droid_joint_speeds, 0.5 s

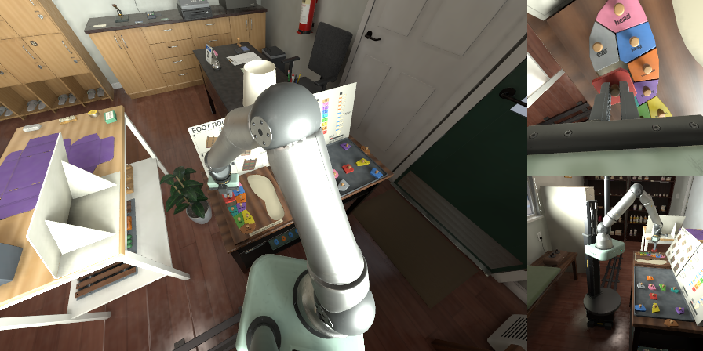R joints -41 35 12 111 -12 36 48, 348 374 81, 0 0 -100, 21 -98 0, 11. Torso joints 492. Base. Head 10 54. Camera 5 162 734, 58 10 -81, 17 -99 0

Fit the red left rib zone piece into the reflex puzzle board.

[-0.03, 0.09, -0.04, 0.04, -0.04, -0.18, 0.02, 1.00, 0.000, 0.000, 0.000, 0.000, 0.00, 0.00]
